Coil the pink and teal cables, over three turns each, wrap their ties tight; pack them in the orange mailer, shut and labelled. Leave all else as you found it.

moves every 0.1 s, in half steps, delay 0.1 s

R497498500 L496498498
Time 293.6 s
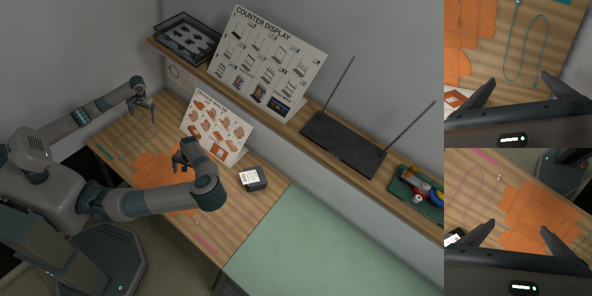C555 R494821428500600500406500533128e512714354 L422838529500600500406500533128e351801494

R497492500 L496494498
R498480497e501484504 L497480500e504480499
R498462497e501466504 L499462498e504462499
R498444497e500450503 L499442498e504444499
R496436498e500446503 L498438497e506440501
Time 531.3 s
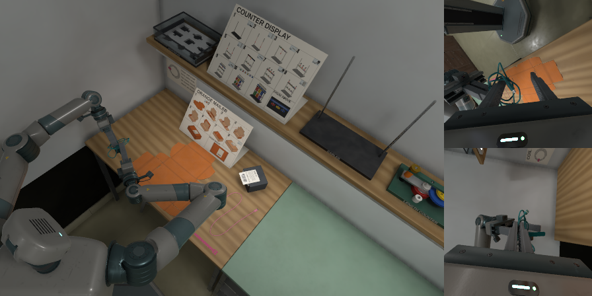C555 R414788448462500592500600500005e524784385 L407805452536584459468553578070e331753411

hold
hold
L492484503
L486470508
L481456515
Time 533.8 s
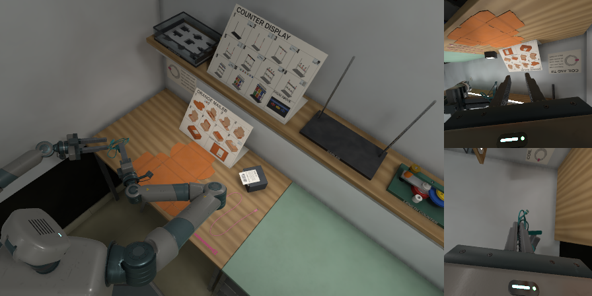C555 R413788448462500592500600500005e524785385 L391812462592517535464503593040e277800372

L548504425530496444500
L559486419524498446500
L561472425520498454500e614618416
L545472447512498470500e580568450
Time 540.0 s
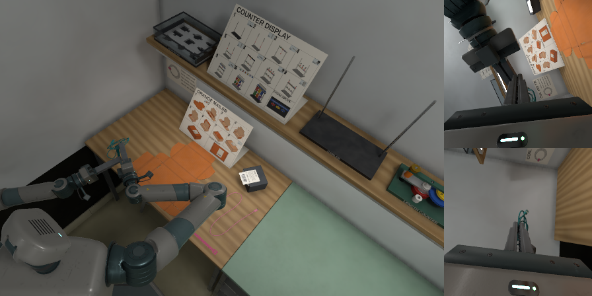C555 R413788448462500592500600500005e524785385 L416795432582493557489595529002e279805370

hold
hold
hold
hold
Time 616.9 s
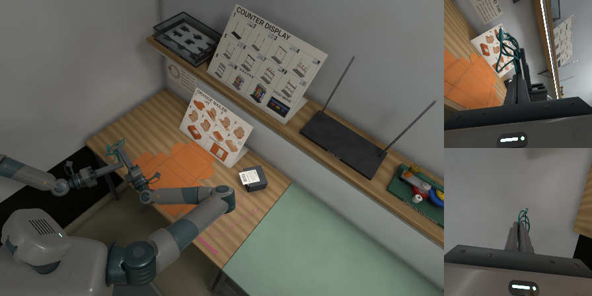C555 R412787442441476577485597519005e532780379 L419796426586503551517404478002e286753396

L502472493472500477500
L502470493468500475500e488514491
L502472496466498473500e492516493
L500472500465496471500
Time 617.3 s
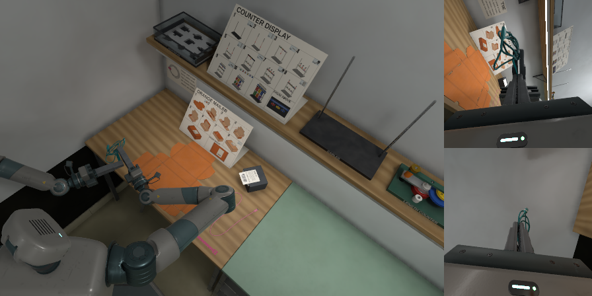C555 R412787442441476577485597519005e532780379 L419793425586501551506400493001e284756395

L498472501465494471500
L498474501463494473500
L497476502468496475500
L497480502469496476500
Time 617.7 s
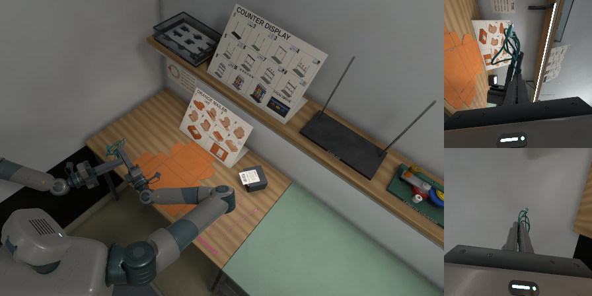C555 R412787442441476577485597519005e532780379 L419788426585498553489402514001e283759394

L495482504471496479500e495514494
L495482504471496479500e498506497
L496482505473496478500
L496484505473498478500
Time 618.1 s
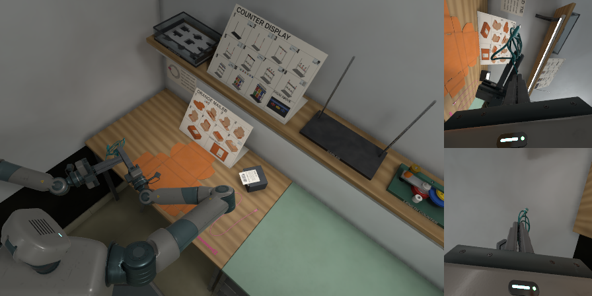C555 R412787442441476577485597519005e532780379 L418785427583497556476408531001e282761392

L496486505471498479500
L495486506471498479500
L494486505470496481500
L492488506470496481500
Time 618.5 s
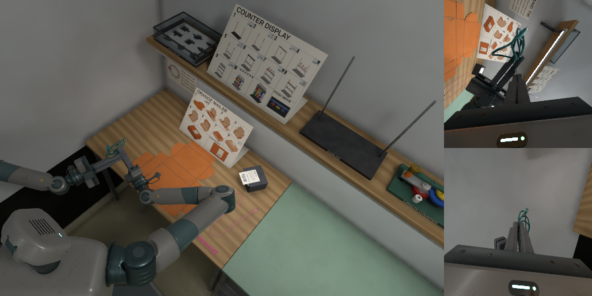C555 R412787442441476577485597519005e532780379 L418783428582497557465419546001e281764391

L493486508470496481500e495502496
L493488508471498479500e494504495
L493488508470498478500
L493490508470498478500
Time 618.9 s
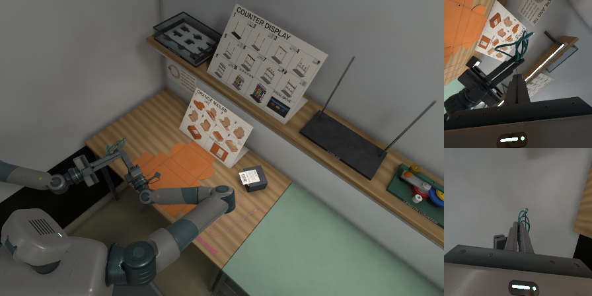C555 R412787442441476577485597519005e532780379 L417781430580498560455433559001e280765391

L492490509470498478500
L492492509470500478500
L492492509469500476500
L493492508470500478500
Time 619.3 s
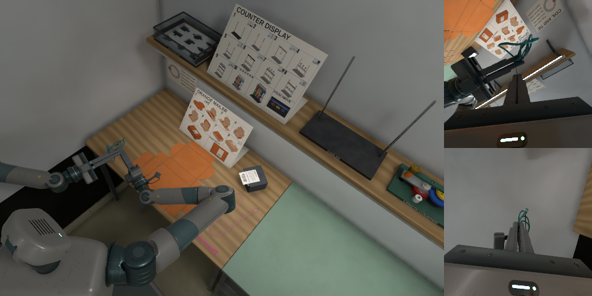C555 R412787442441476577485597519005e532780379 L416779432580499561447452569001e278767389

L495494504478500484500
hold
hold
hold
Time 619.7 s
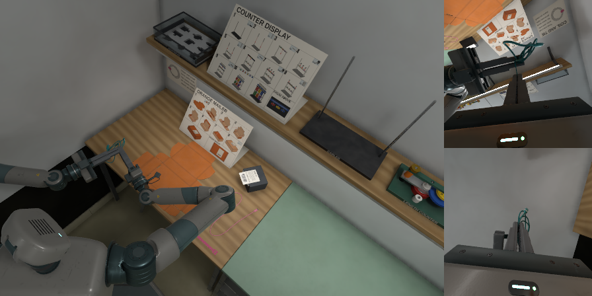C555 R412787442441476577485597519005e532780379 L415779433580500561443468575001e277769387

hold
L499496498
L500494497
L500492497
L502492496
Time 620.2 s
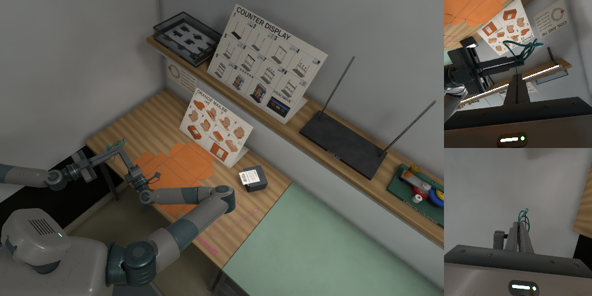C555 R412787442441476577485597519005e532780379 L415778433580500561442468575001e277769387

L502492496
L502492496
L499492496
L499492496
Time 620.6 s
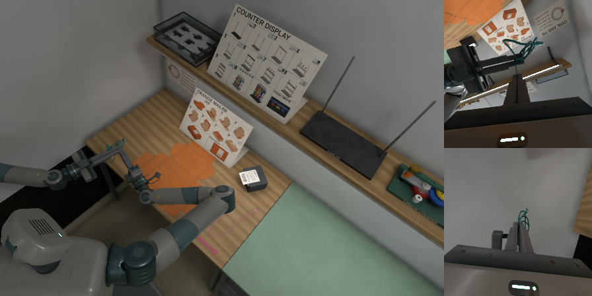C555 R412787442441476577485597519005e532780379 L415777433580500561443468575001e277769388

L499492496
L500492497
L502490496
hold
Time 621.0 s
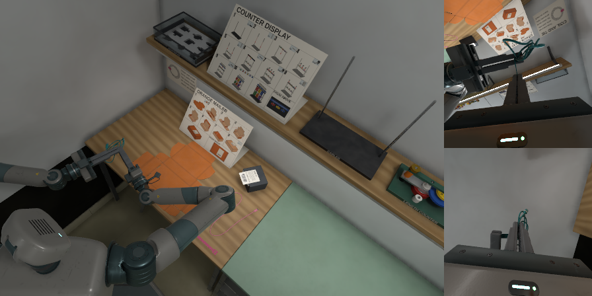C555 R412787442441476577485597519005e532780379 L415777433579500561442468575001e277768388

L501492494e504488505
L501492494e501486504
L501490494e502490503
L502490496
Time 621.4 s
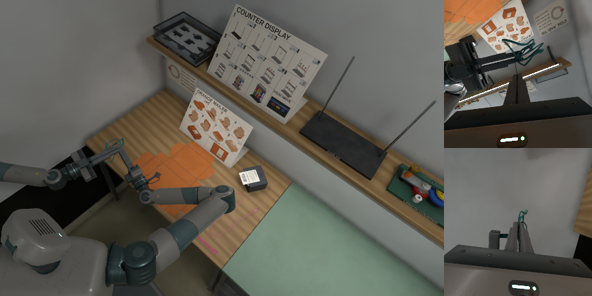C555 R412787442441476577485597519005e532780379 L415776433579500561442468575001e277766389

hold
L502492496
L502492496
L501490494
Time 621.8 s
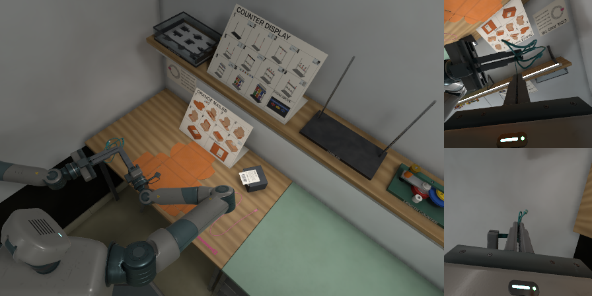C555 R412787442441476577485597519005e532780379 L415775432579500561442468575001e278765389

L499490496
L499490496
hold
hold
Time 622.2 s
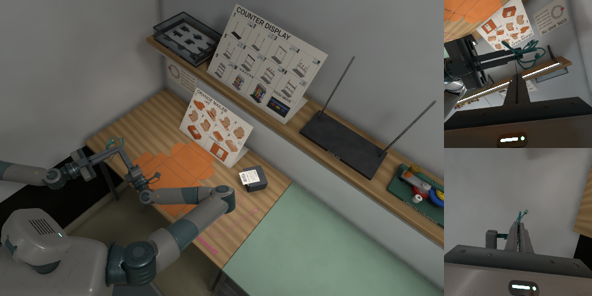C555 R412787442441476577485597519005e532780379 L415774432579500561443468575001e278764389

hold
hold
hold
hold
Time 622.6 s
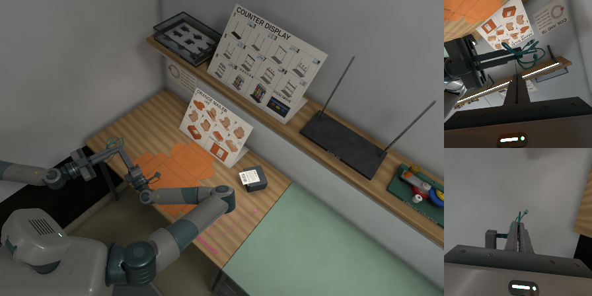C555 R412787442441476577485597519005e532780379 L415773432579500561443468575001e278764389

hold
L499502498499500498500
L497508502498500497500
L494512505492500493500
